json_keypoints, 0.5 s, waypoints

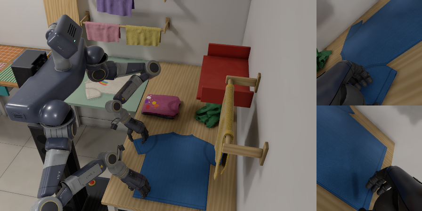R 367 -196 834, 1 0 -100, 100 0 1, 42, tips 15 19 124, 21 75 125, 4 76 125, -12 76 122, -27 78 109. L 296 99 833, 0 0 -100, -100 0 0, 42, tips 15 -19 124, 21 -75 125, 4 -76 125, -12 -76 122, -28 -78 109. Base. Camera 591 -945 1982, -13 75 -64, 99 17 0
{"right": {"points": [366.9, -196.3, 953.5, 336.6, -196.1, 833.4, 398.3, -196.1, 833.7], "thumb": [15.2, 18.8, 124.1], "index": [21.0, 75.4, 125.4], "middle": [4.1, 75.8, 125.2], "ring": [-12.4, 75.8, 121.8], "little": [-27.5, 78.1, 109.4]}, "left": {"points": [295.8, 98.9, 953.4, 265.2, 99.0, 833.4, 326.8, 99.0, 833.4], "thumb": [15.2, -18.9, 124.1], "index": [21.0, -75.4, 125.4], "middle": [4.1, -75.7, 125.2], "ring": [-12.4, -76.0, 121.7], "little": [-27.7, -77.9, 109.4]}, "base": [0.0, 0.0, 0.000]}

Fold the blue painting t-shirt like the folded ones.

{"right": {"points": [362.1, -195.9, 941.7, 337.5, -195.8, 820.3, 398.9, -195.8, 823.4], "thumb": [15.3, 18.6, 124.2], "index": [20.9, 74.8, 125.5], "ring": [-12.4, 75.7, 121.8], "little": [-27.5, 78.3, 108.8]}, "left": {"points": [290.2, 99.0, 936.3, 265.5, 99.2, 814.9, 326.7, 99.0, 817.9], "thumb": [15.4, -18.7, 124.2], "index": [20.9, -74.8, 125.5], "ring": [-12.5, -75.9, 121.6], "little": [-27.4, -77.9, 108.7]}}
